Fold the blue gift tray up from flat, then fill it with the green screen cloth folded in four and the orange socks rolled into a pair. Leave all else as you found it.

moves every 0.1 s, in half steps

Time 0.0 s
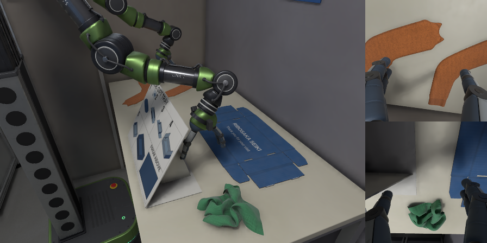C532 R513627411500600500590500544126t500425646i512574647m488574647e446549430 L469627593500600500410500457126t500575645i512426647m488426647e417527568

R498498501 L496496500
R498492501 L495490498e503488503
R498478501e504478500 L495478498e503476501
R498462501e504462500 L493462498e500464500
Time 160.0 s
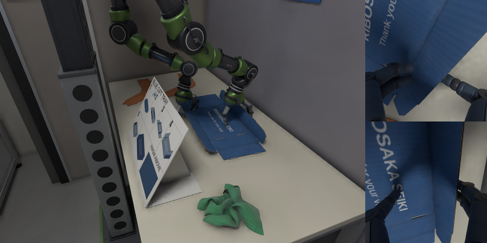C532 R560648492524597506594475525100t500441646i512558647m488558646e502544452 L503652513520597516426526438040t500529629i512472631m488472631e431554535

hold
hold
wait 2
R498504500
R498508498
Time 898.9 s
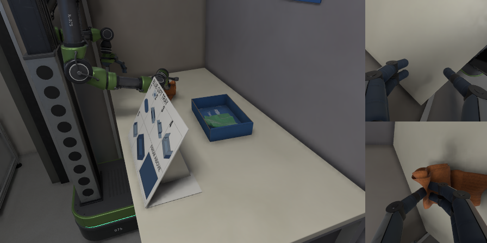C532 R474632567512560579491580440000t500494647i512512647m488511647e394577480 L399628595534593515441534426066t500542646i512459646m488459647e315553562

R497512485
R496514481
R496516479502500500500
R496516479
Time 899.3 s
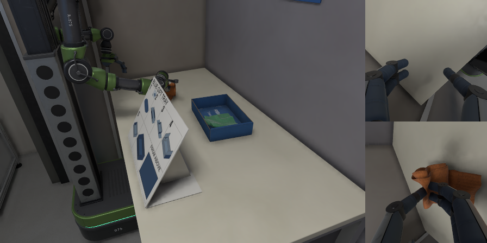C532 R473634565512560579491580441000t500494647i512512647m488511647e394577480 L399628595534593515441534426066t500542646i512459646m488459647e315553562

R496516479
R496516479
R496516479
R496516479
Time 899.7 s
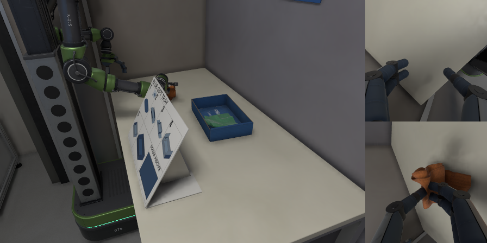C532 R473636561512559580491581442000t500494647i512512647m488511647e393577481 L399628595534593515441534426066t500542646i512459646m488459647e315553562

R496516479
R496516481
R496516481
R498512483
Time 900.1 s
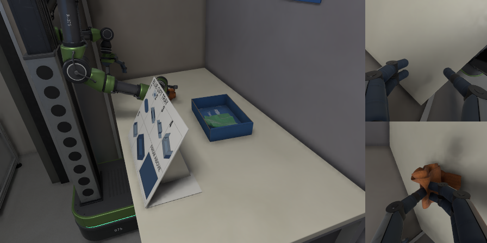C532 R472639558512559580491581442000t500494647i512512647m488511647e393577481 L399628595534593515441534426066t500542646i512459646m488459647e315553562

R499510487
hold
hold
hold
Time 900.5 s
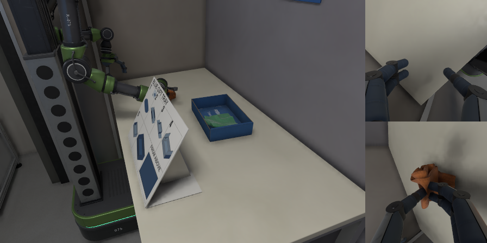C532 R472640556512559580491581441000t500494647i512512647m488511647e393577482 L399628595534593515441534426066t500542646i512459646m488459647e315553562

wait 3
R498500500
R497504497498500500500
R495508497494500501500
R493512494489500502500
R491514494487500501500
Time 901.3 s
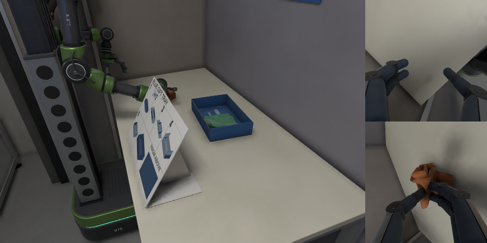C532 R471642556512562578490578439000t500494647i512512647m488511647e392577481 L399628595534593515441534426066t500542646i512459646m488459647e315553562

R489516494485500501500
R489518496485500503500
R491518496483500502500
R492520498481500504500
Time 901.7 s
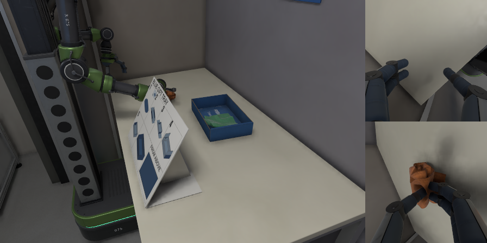C532 R470644555511568572489573433000t500494647i512512647m488511647e391576481 L399628595534593515441534426066t500542646i512459646m488459647e315553562

R492518498479500502500
R494516499483500502500
R496510499487500501500
hold
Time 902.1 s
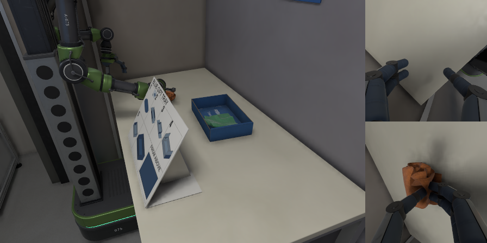C532 R469647555510575566489567426000t500494646i512512647m488511647e390576480 L399628595534593515441534426066t500542646i512459646m488459647e315553562

R498504500496500501500
hold
hold
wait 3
R498502498494500501500i500485494
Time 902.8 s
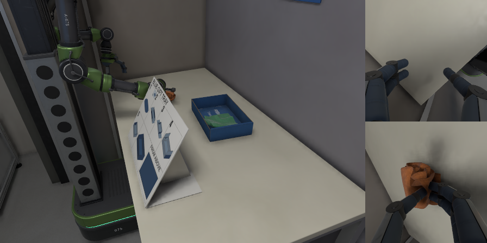C532 R469647555510575565488566425001t500494646i512512647m488511647e390576479 L399628595534593515441534426066t500542646i512459646m488459647e315553562

R499504494489500502500t500511493i500491496m500491496
R499504496481500502500t500494498i500503499m500504499
R499502496475500503500t500483499i500511500m500512500
R498500500468500505500t500481500i500513500m500514500
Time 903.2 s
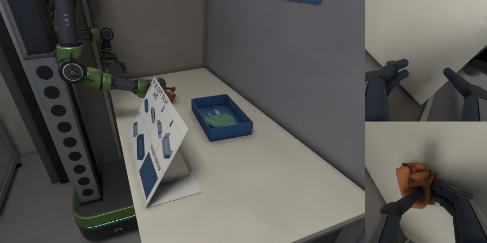C532 R469648554509582557488558419016t500484645i512517646m488517647e389576479 L399628595534593515441534426066t500542646i512459646m488459647e315553562

R500498500462500506500t500482500
R500496500456500507500t500493500i500505500m500505500
R502496498454500506500t500499500i500501500
R501496496456500505500
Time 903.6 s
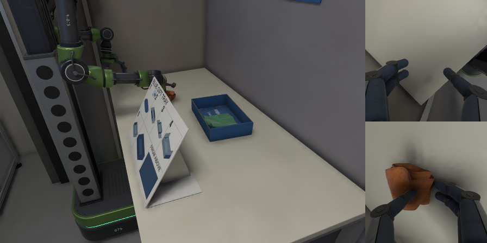C532 R468648553505593537486537408033t500474645i512524647m488524647e391576477 L399628595534593515441534426066t500542646i512459646m488459647e315553562

R501498496458500505500
R501498494462500504500t500501500
R501498494466500505500
R499500494472500504500
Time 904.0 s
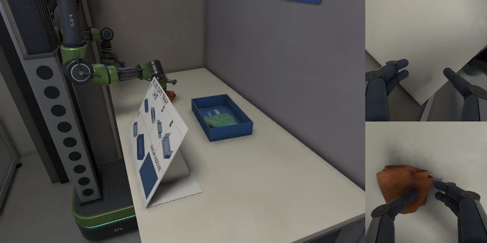C532 R468648552502598518485518403033t500475645i512524647m488524647e395577478 L399628595534593515441534426066t500542646i512459646m488459647e315553562

R497500493477500503500
R499498494481500502500
R499496496483500502500
Rt500501500
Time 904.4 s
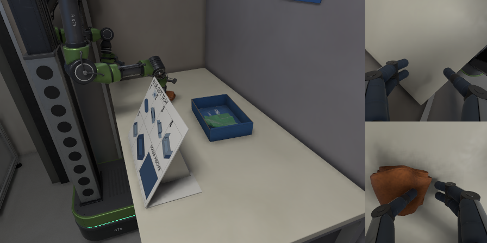C532 R468648551501600507485507401032t500475645i512524647m488524647e397577479 L399628595534593515441534426066t500542646i512459646m488459647e315553562

R500498498
R500500498
hold
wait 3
R500494500t500491500i500508500m500508500
